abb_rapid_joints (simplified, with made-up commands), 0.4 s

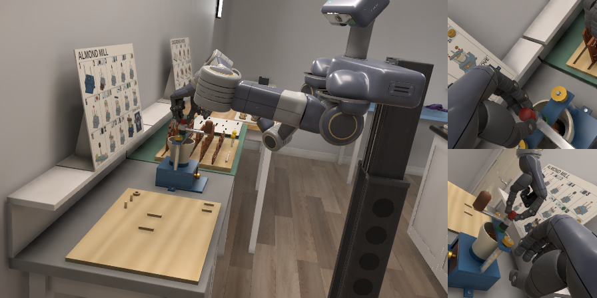R joints 58 48 -28 84 98 -102 -58, 471 -283 216, 22 48 -85, 31 79 53, 20, tips 15 30 124, 21 64 125, 4 64 125, -12 65 122, -28 67 109. L joints 5 98 -85 83 66 -71 59, 515 -118 225, 2 -6 -100, -91 42 -5, 11, tips 16 -32 124, 23 -58 126, 5 -58 125, -10 -43 56, -22 -42 51. Torso joints 589. Base. Camera 272 1210 549, 7 -95 -29, -99 -11 13
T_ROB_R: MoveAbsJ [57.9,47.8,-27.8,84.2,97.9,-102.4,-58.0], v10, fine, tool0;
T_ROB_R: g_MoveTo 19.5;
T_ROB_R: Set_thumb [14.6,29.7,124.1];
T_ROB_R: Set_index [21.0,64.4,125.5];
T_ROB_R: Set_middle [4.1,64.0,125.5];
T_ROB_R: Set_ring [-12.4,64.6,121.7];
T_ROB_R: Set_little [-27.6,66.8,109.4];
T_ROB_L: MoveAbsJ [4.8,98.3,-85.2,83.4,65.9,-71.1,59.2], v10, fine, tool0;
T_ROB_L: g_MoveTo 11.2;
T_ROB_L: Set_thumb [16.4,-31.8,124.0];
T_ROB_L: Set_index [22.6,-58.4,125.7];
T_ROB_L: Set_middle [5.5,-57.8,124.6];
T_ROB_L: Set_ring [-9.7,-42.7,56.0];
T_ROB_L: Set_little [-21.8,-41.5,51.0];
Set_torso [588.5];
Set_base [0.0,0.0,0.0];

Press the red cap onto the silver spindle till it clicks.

T_ROB_R: MoveAbsJ [57.8,48.0,-27.8,84.0,97.9,-102.3,-58.1], v10, fine, tool0;
T_ROB_R: g_MoveTo 19.7;
T_ROB_R: Set_thumb [14.7,29.4,124.2];
T_ROB_R: Set_index [21.0,64.4,124.7];
T_ROB_R: Set_middle [4.1,64.8,124.7];
T_ROB_R: Set_ring [-12.4,64.6,121.8];
T_ROB_R: Set_little [-27.6,67.4,109.2];
T_ROB_L: MoveAbsJ [4.8,97.2,-86.0,83.6,64.8,-70.5,59.6], v20, fine, tool0;
T_ROB_L: g_MoveTo 0.0;
T_ROB_L: Set_thumb [17.4,-51.8,117.0];
T_ROB_L: Set_index [20.3,-42.5,119.5];
T_ROB_L: Set_middle [6.5,-52.7,122.6];
T_ROB_L: Set_ring [-9.8,-42.9,55.8];
T_ROB_L: Set_little [-21.5,-41.5,50.9];
